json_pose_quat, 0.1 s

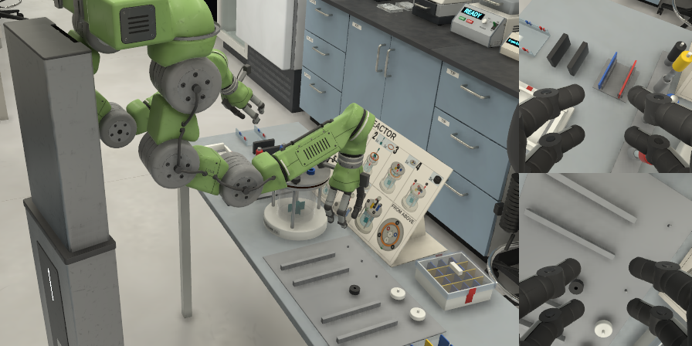R 481 -260 168, -1 1 -100, 94 33 0, 36, tips 19 -26 147, 18 26 147, -18 25 146, -18 -26 147. L 534 225 247, 64 17 -75, 25 -97 0, 32, tips 18 24 147, 18 -24 147, -18 -25 147, -18 24 147. Base. Camera -481 -1223 1033, 51 71 -49, 82 -57 3
{"right": {"position": [0.481, -0.260, 0.168], "rotation": [0.006, -0.577, -0.817, -0.002], "gripper": 0.036, "thumb": [0.019, -0.026, 0.147], "index": [0.018, 0.026, 0.147], "middle": [-0.018, 0.025, 0.146], "ring": [-0.018, -0.026, 0.147]}, "left": {"position": [0.534, 0.225, 0.247], "rotation": [0.046, -0.928, -0.118, -0.349], "gripper": 0.032, "thumb": [0.018, 0.024, 0.147], "index": [0.018, -0.024, 0.147], "middle": [-0.018, -0.025, 0.147], "ring": [-0.018, 0.024, 0.147]}, "base": [0.000, 0.000, 0.000]}

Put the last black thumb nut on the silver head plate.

{"right": {"position": [0.473, -0.306, 0.141], "rotation": [0.001, -0.358, -0.934, 0.002], "middle": [-0.018, 0.026, 0.146]}, "left": {"position": [0.535, 0.224, 0.247], "rotation": [0.047, -0.929, -0.118, -0.349], "middle": [-0.018, -0.024, 0.147]}}
